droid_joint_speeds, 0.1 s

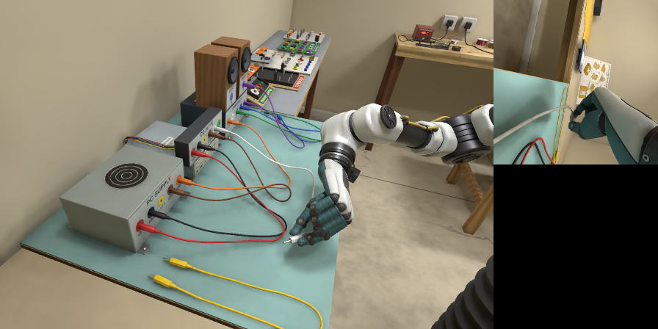R joints 6 33 111 82 -62 -112, 505 -216 61, 80 22 -56, -21 97 7, 0, tips 13 38 125, 16 58 126, 7 45 63, -10 43 56, -22 41 51. Torso joints 338. Base. Camera 700 103 464, -21 -78 -59, -97 22 6

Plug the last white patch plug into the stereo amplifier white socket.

[-0.04, 0.08, 0.05, 0.05, 0.05, 0.03, 1.00, -0.011, -0.057, 0.020, -0.011, 0.041, 0.023, 0.000, 0.000, 0.000, 0.000, 0.000, 0.000, 0.000, 0.000, 0.000, 0.000, 0.000, 0.000, 0.00]
